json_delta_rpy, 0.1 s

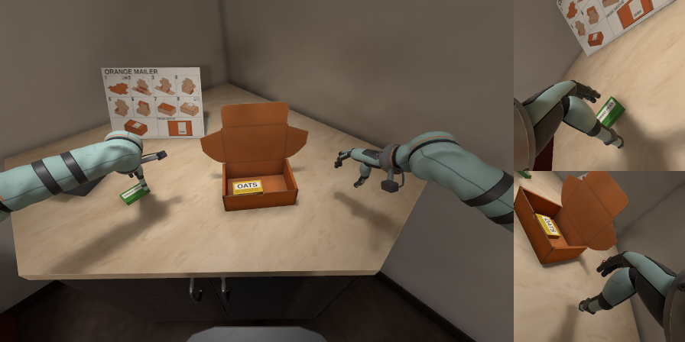R 493 -251 152, 18 10 -98, 85 49 20, 60, tips 13 3 105, 18 76 106, 3 76 105. L 530 368 85, -3 3 -100, -71 -71 -1, 78, tips 13 6 105, 18 -85 106, 3 -84 105. Base. Head 0 41. Camera 106 0 542, 72 0 -70, 0 -100 0

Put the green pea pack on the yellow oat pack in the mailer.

{"left": {"position": {"x": 3.6, "y": 16.2, "z": -5.0}, "rotation": {"roll": -0.7, "pitch": -0.5, "yaw": 1.9}}}
